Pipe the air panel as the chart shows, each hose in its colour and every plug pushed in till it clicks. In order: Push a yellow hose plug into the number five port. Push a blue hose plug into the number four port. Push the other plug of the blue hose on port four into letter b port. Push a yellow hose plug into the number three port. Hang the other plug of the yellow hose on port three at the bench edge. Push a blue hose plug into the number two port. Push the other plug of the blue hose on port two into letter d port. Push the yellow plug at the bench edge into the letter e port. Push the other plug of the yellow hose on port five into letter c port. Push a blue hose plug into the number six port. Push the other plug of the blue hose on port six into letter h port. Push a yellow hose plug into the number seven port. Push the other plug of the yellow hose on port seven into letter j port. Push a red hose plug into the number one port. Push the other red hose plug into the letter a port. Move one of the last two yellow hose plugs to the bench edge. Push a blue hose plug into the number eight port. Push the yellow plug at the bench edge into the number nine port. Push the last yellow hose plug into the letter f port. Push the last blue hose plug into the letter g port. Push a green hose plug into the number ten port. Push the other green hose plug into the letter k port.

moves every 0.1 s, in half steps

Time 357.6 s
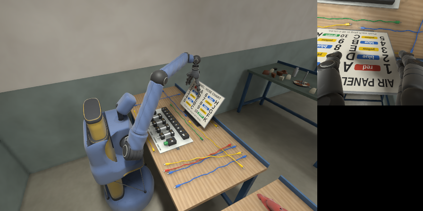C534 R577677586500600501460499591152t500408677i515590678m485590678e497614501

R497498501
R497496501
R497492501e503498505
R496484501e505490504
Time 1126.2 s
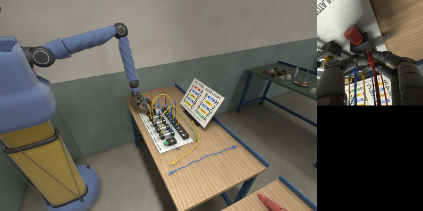C534 R480732574556581515509476597000t500487658i515513660m485502656e422550582

R501508499
hold
hold
hold
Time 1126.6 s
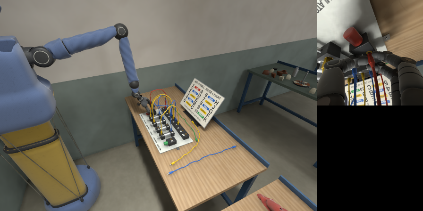C534 R480733574556581515509476597000t500487658i515513660m485502656e422551582

hold
hold
hold
R497498497t500505498i500491496
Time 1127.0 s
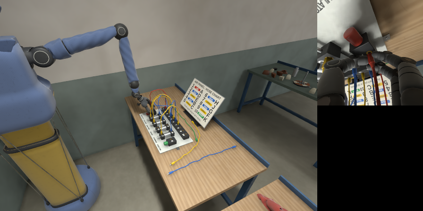C534 R480733574556581515509476597000t500487658i515513660m485502656e422551582

R497496497t500501499i500498499
Rt500499500i500501500m500501500
R497496497t500498500i500502500m500503500
R497486497504498504500t500497499i500503499m500505500
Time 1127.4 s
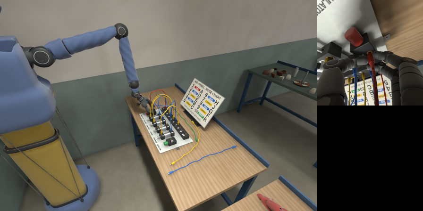C534 R480733574556581515509476597002t500485659i515515660m485503656e422551582

R497474500509496508500t500495500i500504499m500508501
R497466500513496510500t500494500i500505500m500512503
R496468499513496510500t500497500i500502500m500511503
R497480497m500508503
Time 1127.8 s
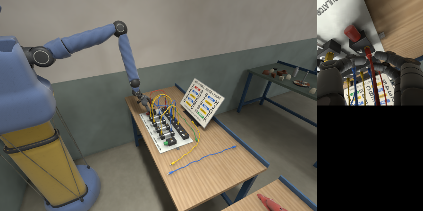C534 R479727574550583523508469595016t500479658i515520660m485515658e421547582

R499490499503498503500t500501500i500499500
hold
hold
Rt500505500i500495500m500496500
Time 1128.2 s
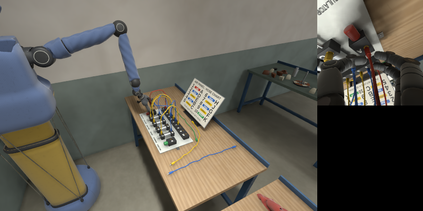C534 R479727574549584524508469595015t500480658i515519660m485518660e421546582

hold
Rt500505500i500495500m500496500
R499498499t500499500i500495500m500496500
Ri500495500m500496500
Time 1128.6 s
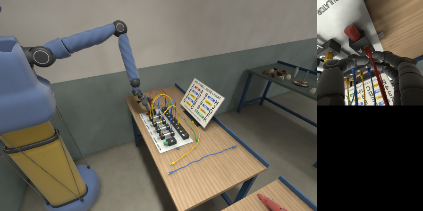C534 R479727574550584524508469595007t500484658i515513660m485512660e421546582

Ri500501500m500496500
Rt500499500i500501500m500496500
Rt500501500i500499500m500501500
Rt500509496i500492497m500495497
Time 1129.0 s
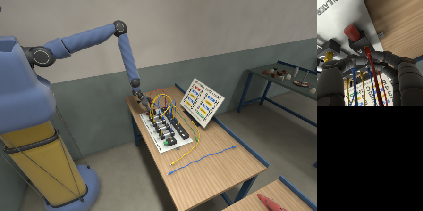C534 R479727574549584524508469595006t500483658i515512660m485510660e421546582

Rt500504500i500497500m500497500
Rt500504499i500497499m500499500
Rt500512493i500489494m500493497
Rt500520487i500482489m500487492
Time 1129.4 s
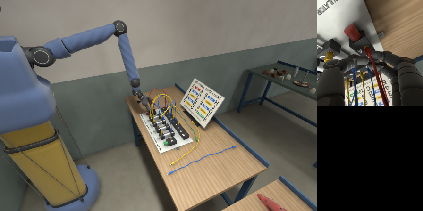C534 R479727574550584524508469595002t500485659i515513661m485506658e421546582

Rt500522485i500480488m500486491
Rt500522484i500478487m500490494
Rm500491495
Rt500522484i500477487
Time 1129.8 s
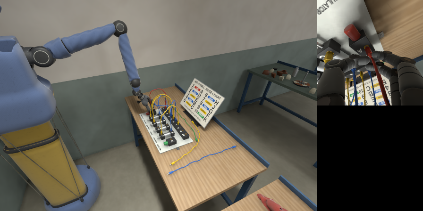C534 R479727574550584523508469595000t500487659i515513661m485499656e421546582

Rm500491494
hold
hold
R497500497
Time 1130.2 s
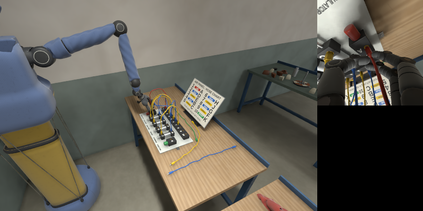C534 R479727574550584523508469595000t500488659i515513661m485499656e421546582

R496504493
R497510492
R497516492
R499522493
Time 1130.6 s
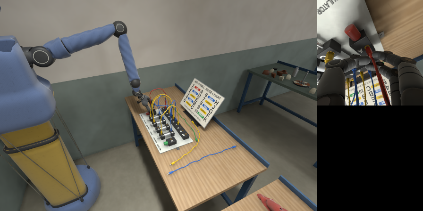C534 R480727574550583524508468594000t500489659i515515661m485499656e421547582

R499528496
R499530496
hold
R496524496
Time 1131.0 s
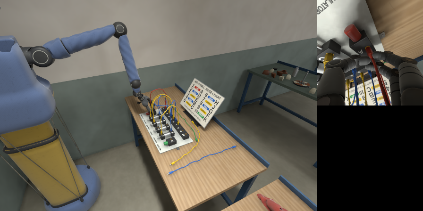C534 R480729574549584524508468594000t500489658i515515659m485499656e422549582

hold
hold
hold
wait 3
R496504496
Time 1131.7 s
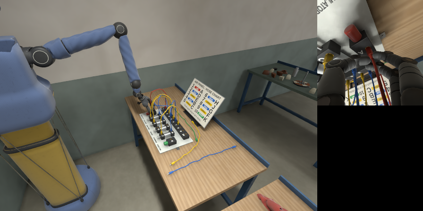C534 R480729574549584524508468594000t500489658i515515659m485499656e422549581

R496496496
R497492497
R497490497
Rt500519485i500478489m500490493
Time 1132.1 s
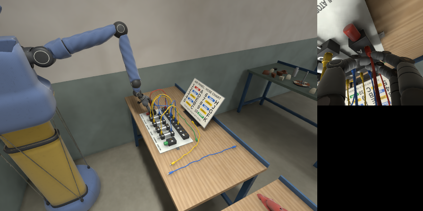C534 R480729574549584524508468594000t500491658i515511660m485499656e422548582

hold
R496502493
R497508494i500478488
R497510494
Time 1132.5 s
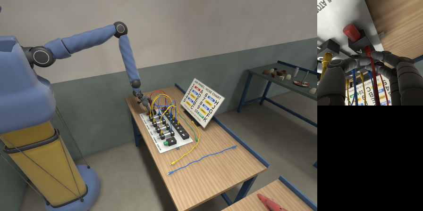C534 R480729574550583524508468594000t500491658i515511660m485499656e422548582

hold
hold
hold
hold
hold
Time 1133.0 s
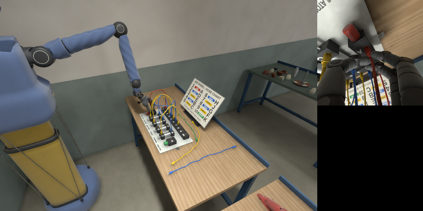C534 R480729574549584524508468594000t500491658i515511660m485499656e422548582

Rt500516487i500481490m500493495
Rt500503495i500494496m500506500
Rt500489500i500509500m500516503
Rt500482503i500514501m500523504
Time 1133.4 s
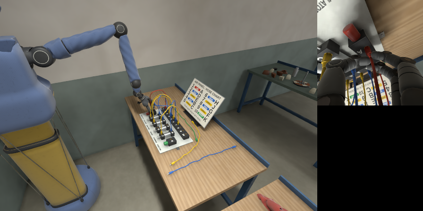C534 R481729574549584524508468594000t500489656i515512658m485504656e422549582

Rt500481504i500515502m500521504
Rt500489501
R497496497t500498499i500503500
R497496497
